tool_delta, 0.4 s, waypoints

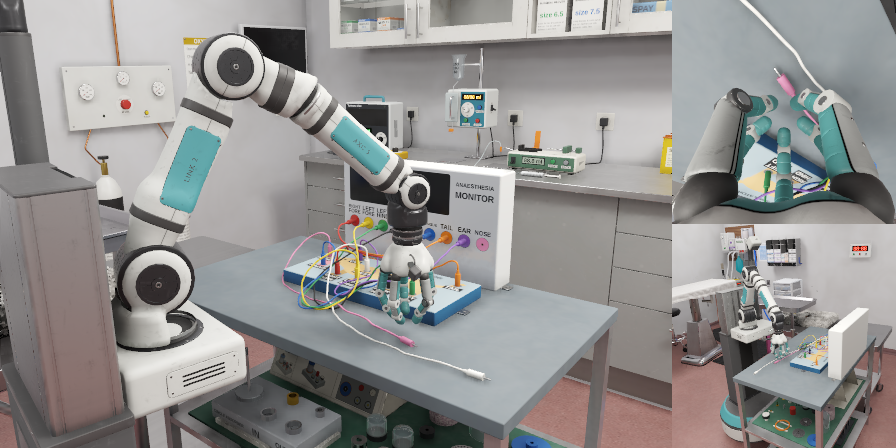R 133 480 1105, 1 100 -1, -61 1 80, 34, tips 0 -25 147, 24 -8 147, 15 20 147, -15 20 147, -23 -8 147. Base. Camera 537, -1 26 97, 100 2 0

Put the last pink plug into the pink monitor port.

R517480530500500504501t500500500i500500500m500500500r500500500l501500500 B500500500
